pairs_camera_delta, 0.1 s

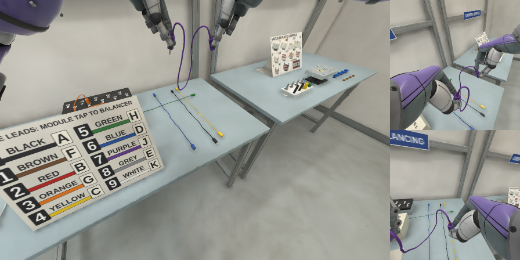R 55 -248 374, -40 63 67, 4 -71 70, 1, tips 15 36 124, 16 58 125, 7 45 63, -10 43 56. L -59 -216 322, 40 67 63, -8 71 -70, 2, tips 15 -33 124, 16 -56 125, 7 -45 62, -10 -43 55. Base. Head 0 46. Camera 510, 0 -70 -72

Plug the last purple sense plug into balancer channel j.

R: position x=-20 y=-17 z=-3 rotation rx=-0.1 ry=-0.7 rz=-5.0 grip=-1 thumb thumb_x=+1 thumb_y=+14 thumb_z=-4 index index_x=+2 index_y=-14 index_z=-5 middle middle_x=+0 middle_y=+0 middle_z=+0 ring ring_x=+0 ring_y=+0 ring_z=+0 | L: position x=+21 y=+20 z=-22 rotation rx=-0.3 ry=-1.5 rz=+3.1 grip=-2 thumb thumb_x=+1 thumb_y=-14 thumb_z=-4 index index_x=+2 index_y=+13 index_z=-5 middle middle_x=+0 middle_y=+0 middle_z=+0 ring ring_x=+0 ring_y=+1 ring_z=+1 | base forward=+0 left=+0 turn_left=+0.0
